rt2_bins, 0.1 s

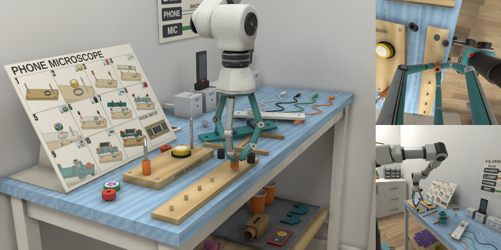R 390 -48 49, 0 0 -100, -94 34 0, 13, tips 0 -16 198, 10 6 199, -10 6 199. Base. Camera -41 847 412, 50 -82 -28, -85 -52 -3

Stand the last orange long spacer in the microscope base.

0 136 124 137 128 128 128 255 128 128 128 128 128 128 128 128 128 128 128 128
